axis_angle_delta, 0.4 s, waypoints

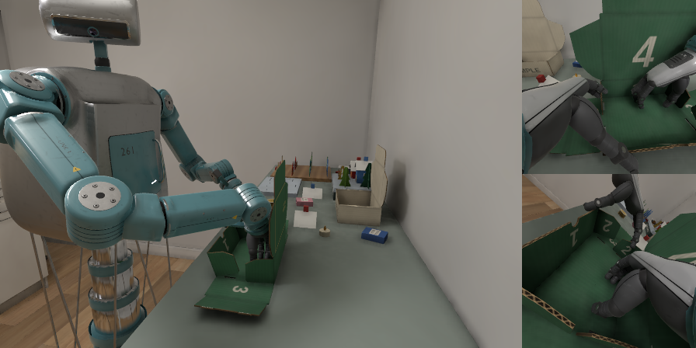R 481 -33 17, 1 0 -100, 9 100 0, 53, tips 16 11 124, 21 79 125, 4 79 125. L 428 89 57, 14 -62 -77, -97 -24 2, 96, tips 16 29 114, 24 -113 120, 2 -118 119. Base. Camera 627 -704 412, -20 95 -23, 98 21 1

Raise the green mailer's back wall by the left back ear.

right position: -0.2 -0.4 -1.8; rotation: -0.75 0.58 0.33 0.4; gripper: 3.8; thumb: -0.1 0.8 0.0; index: 0.0 -0.4 0.0; middle: 0.0 0.0 0.1
left position: 0.7 0.2 -0.2; rotation: -0.20 0.93 0.32 2.0; thumb: -0.1 0.1 -0.2; index: -0.3 0.5 0.3; middle: 0.2 0.8 0.4
base: 0.0 0.0 0.1
